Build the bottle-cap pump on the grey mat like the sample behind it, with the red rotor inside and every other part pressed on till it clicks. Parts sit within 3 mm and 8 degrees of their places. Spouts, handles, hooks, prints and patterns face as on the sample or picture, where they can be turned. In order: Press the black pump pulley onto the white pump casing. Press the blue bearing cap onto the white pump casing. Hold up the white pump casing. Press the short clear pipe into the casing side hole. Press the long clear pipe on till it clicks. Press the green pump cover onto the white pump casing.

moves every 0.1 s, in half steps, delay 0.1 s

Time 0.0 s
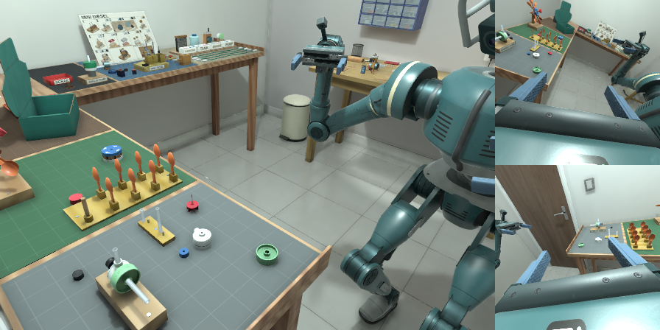C530 R550551467461511408408502539110e576619526 L593556355429526566564483575110e681598323

hold
B501499500
B503496501
B506493502
B510489504
B513485505
B516482506
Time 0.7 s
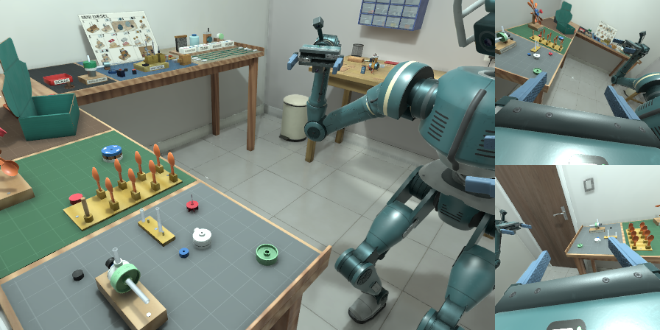C530 R545550467462511408408502538110e569619527 L589556355429526565563483576110e677598325

B518479506
B521476508
B524472509
B526470510
B528468510
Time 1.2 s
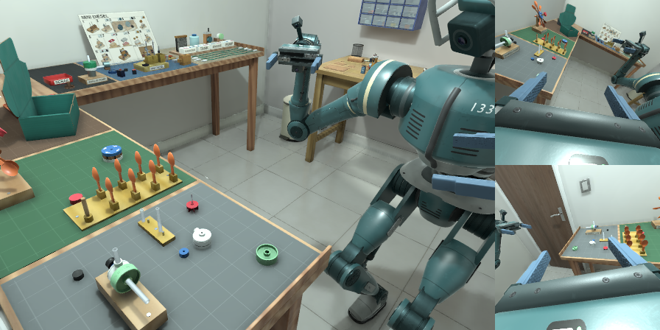C530 R529550468465511407407502536110e550619527 L576556357427526563561483578110e663598329

B530466511
B532464511
B533462512
B534461512
B534460512
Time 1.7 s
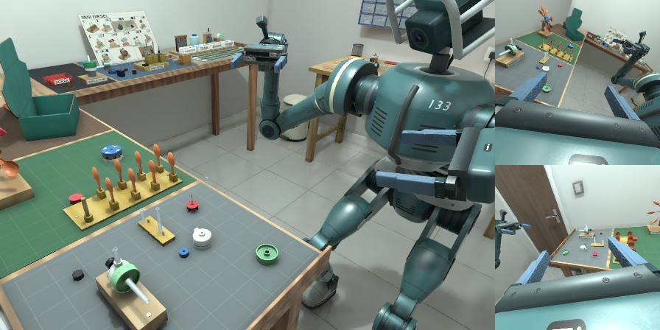C530 R504550467469511406405502532110e522619528 L555556358424526560558483580110e643598334

B535460512
B535460513
B535461513
B534461513
B533462512
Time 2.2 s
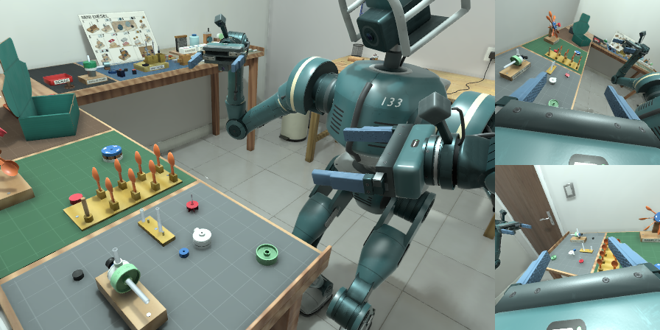C530 R476551465473511404404502528110e492619527 L533556359422526556554483583110e622598339

B532463512
B531465511
B529467510
B527469510
B525471509
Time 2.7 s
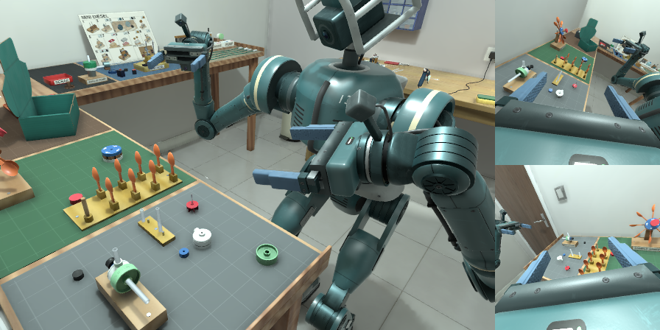C530 R451551462477511403403502524110e465619525 L512556359419526553551483585110e603598342

B522474508
B520477507
B517481506
B514484505
B511487504
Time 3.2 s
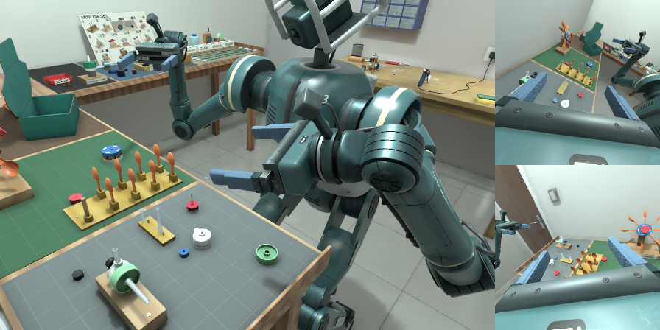C530 R435551460479511403402502521110e448619523 L499556358418526551548483586110e590598344

B508491503
B505495502
hold
hold
R492510474507500498460 L494516503500490494460
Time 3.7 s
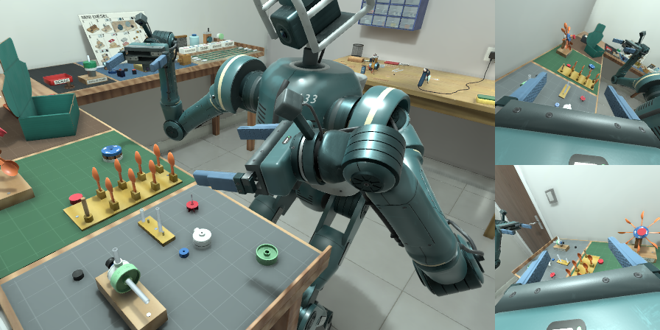C530 R430551459480511403402502520110e445619522 L495556358418526550548483586110e588598344

R483520444513502498460 L486532506499480489460
R479528422517502496460 L481544507498474485460
R480532412520502496460 L479548508496472483460
R485538406521504495460 L481552509498470482460
R495540404521504495460 L481552509498470482460
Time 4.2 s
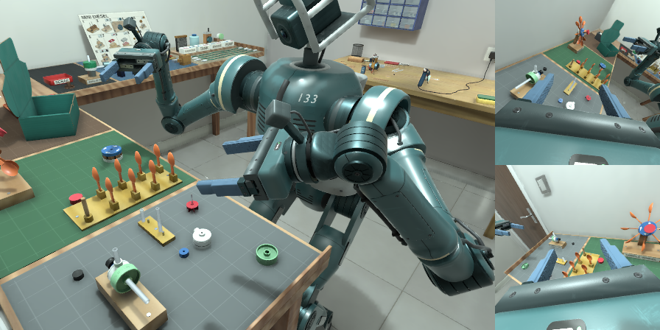C530 R426557442480525405402502522073e440610527 L491565359413537533528481594077e593598344

R504542409520502496465 L483550509498470482463
R507544418520502496500e464428498 L483546509498472485500
R510538436514502496500e472448486 L486538506498476487500
R510528453510502498500 L490528505498482490500
R507516474506500500500 L494514503
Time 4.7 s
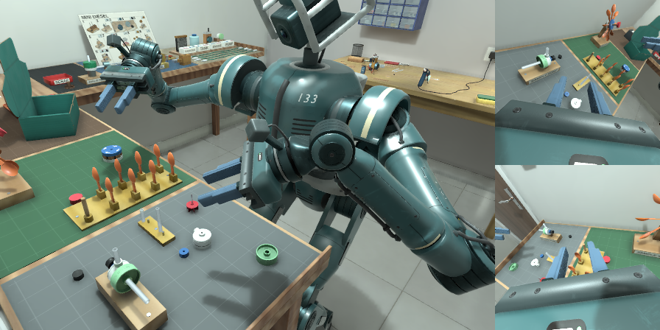C530 R427567421479540411403502524034e432594526 L487577361414549511501480598035e592596343

R504506490503500500500 L499506501
hold
hold
Re500492506
Re501468525
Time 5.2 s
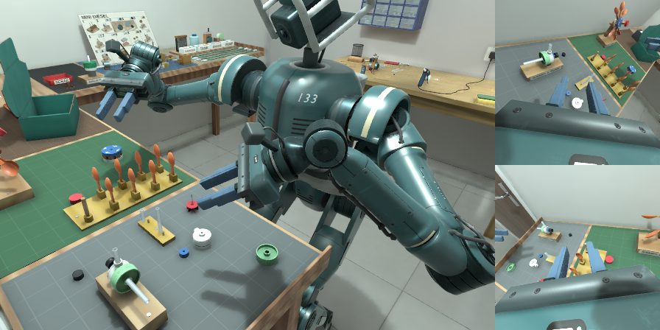C530 R427568419479542412403502525034e431593525 L486578362414550509499480598035e592596343

Re505444542
Re508436545
Re510436539
Re510446531
Re508458521
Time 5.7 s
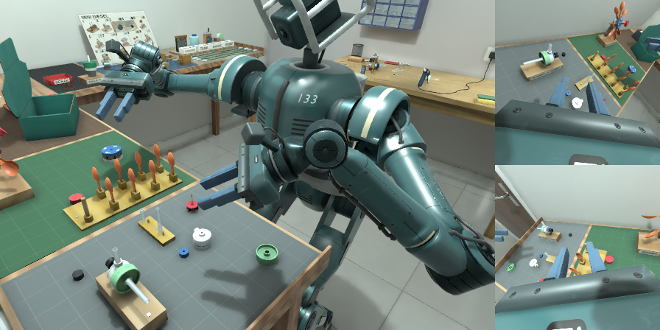C530 R427568419478542412403502525034e433579535 L486578362414550509499480598035e592596343

Re506468514
R499500499e503474511
Re502480510
hold
Re503486506 Le500502500
